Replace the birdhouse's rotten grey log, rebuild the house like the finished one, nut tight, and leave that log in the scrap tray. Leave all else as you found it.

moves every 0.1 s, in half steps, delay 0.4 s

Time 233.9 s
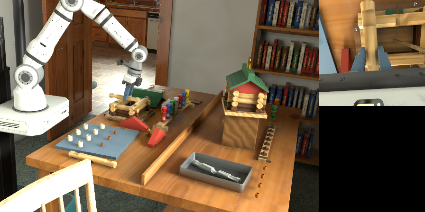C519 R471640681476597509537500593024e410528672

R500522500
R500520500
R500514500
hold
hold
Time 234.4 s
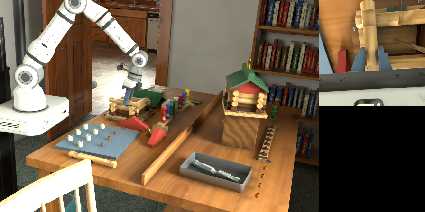C519 R471646681476597509536500593024e414530672

R500506500500500500520
hold
hold
hold
hold
hold
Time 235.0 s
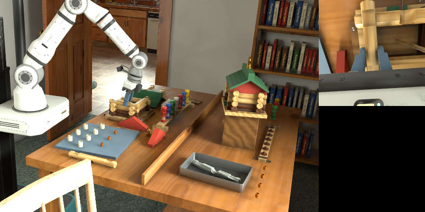C519 R471648681476597510537500593025e415531672

R500492500
R498472499
R498448499
R500428500
R502412501
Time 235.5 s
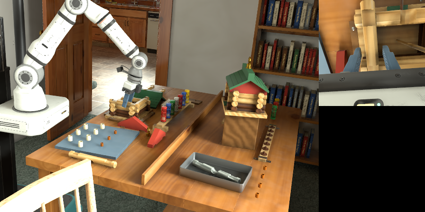C519 R471648681476597510537500593044e415531672

R501398503
R503394511498504499500
R508394526498510499500
R517416547498520499500
R526446571497528498500
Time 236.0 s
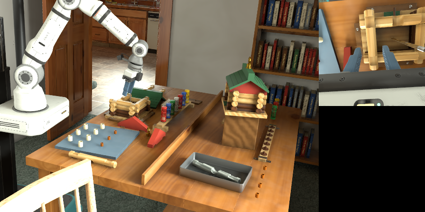C519 R471631681476597510537500593044e407527672

R533482586497536498500
R534508592497538498500
R534524592498538496500
R534530592498538496500
R534532592498538496500
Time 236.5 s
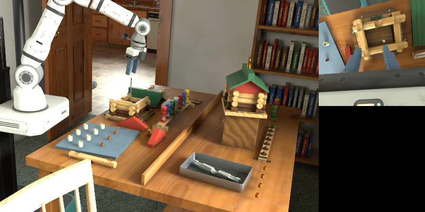C519 R475610693480597511551501586044e399523674

R534532592499538497500
R533530591500538496500
R533530591500538496500
R534528592502538497500
R534530592501538498500
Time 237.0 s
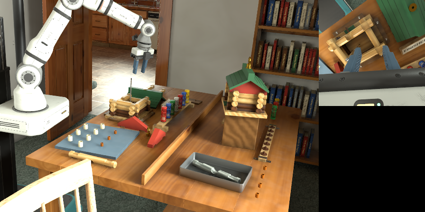C519 R484615716486598513576502564044e407527682

R533530591501538498500
R534530592502538497500
R534528592504540498500
R535530590504540498500
R534530589505538499500
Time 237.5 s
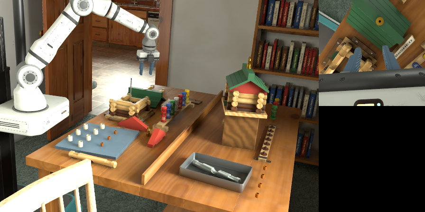C519 R492623740493598517593501536044e415534693

R533530591505538499500
R534528592505538499500
R534530592505538499500
R534532589505536499500
R533536586507536500500
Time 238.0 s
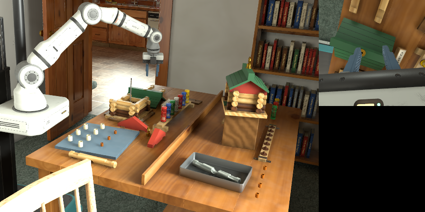C519 R501630763501598520600499502044e422545705

R527538573507530500500
R518536552504522500500
R510526527503512499500
R506514510
hold
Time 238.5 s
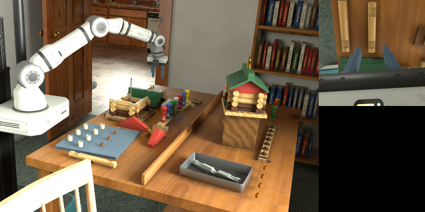C519 R509638786508597523595500470044e429561718

hold
hold
R498520499
R498542499
R497568501
R497580501
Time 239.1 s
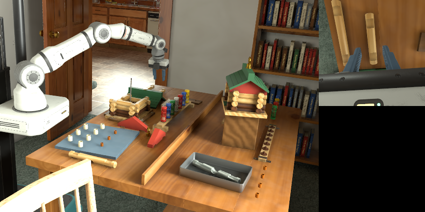C519 R511642791510597524593500463044e432569722

R496582500
R500570500
R500552500500498500500
R501536498
R499520497
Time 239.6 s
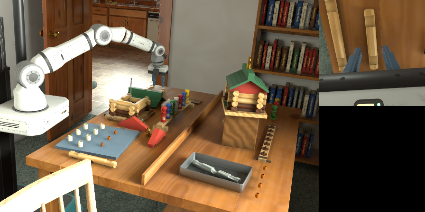C519 R510653791509597524593500463044e433573723

R498508499
hold
hold
hold
hold
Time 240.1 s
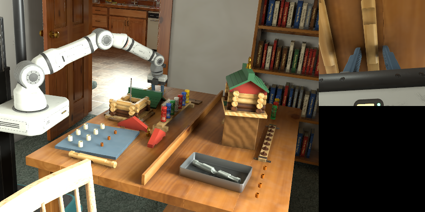C519 R510666791509597524593500464044e435577724

R500502500500500500460
R500502500500500500460
R500502500500500500460
R500502500500500500463
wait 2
R500492500
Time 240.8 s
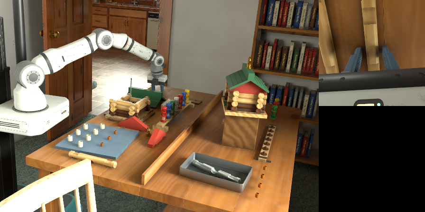C519 R510665791509597524593500464037e435577724

R500472500
R499444495500498500500
R495420485498494499500
R489414471498484499500
R483424453496474500500
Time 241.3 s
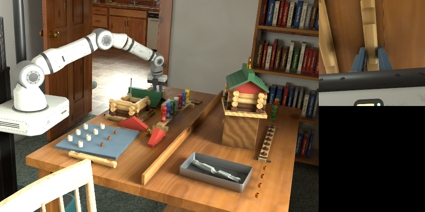C519 R510665791509597524593500464024e435577724

R479446441493466500500
R479466437493462500500
R477482436495462501500
R478490434495464501500
R477494436495464501500
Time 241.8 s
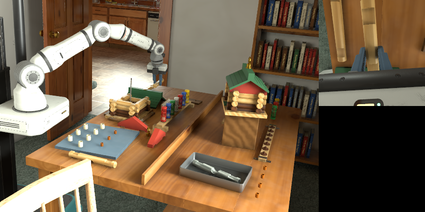C519 R508647785508597524596499474024e431565719

R477496436497462501500
R477498436497462501500
R478496434497462501500
R477496436496462502500
R477496436498462503500
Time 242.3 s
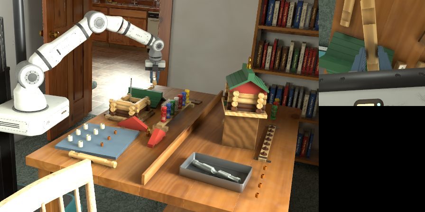C519 R503641769500598520600498506024e428554711

R477498436499462502500
R477498436499462502500
R477496436499464502500
R479496437501464503500
R479496437501462503500
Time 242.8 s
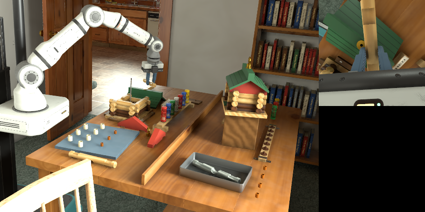C519 R498640753493598517592500539024e425547703

R477496436502462504500
R477496436502462504500
R478496434502462504500
R477500436502462504500
R477504436502464504500
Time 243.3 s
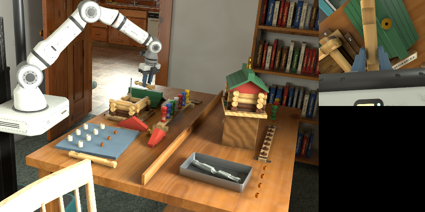C519 R492638736486598514574501567024e423541695

R479510444502468504500
R486516457502476504500
R492516474501484503500
R497510489
hold
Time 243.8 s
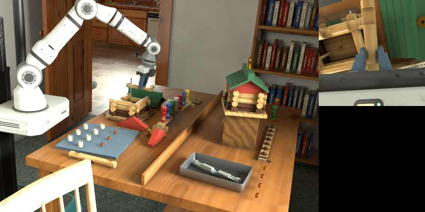C519 R487638720479597511548500588024e421538688

hold
R500502500
R500510500
R499526502
R499534502500502500500
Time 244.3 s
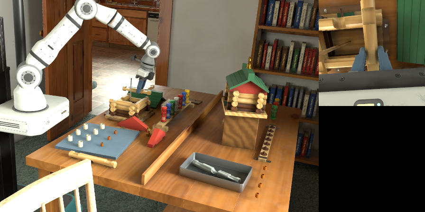C519 R485640714476597509537500593024e421538686

R499532502
R498524499
R500522500
R500518500
hold
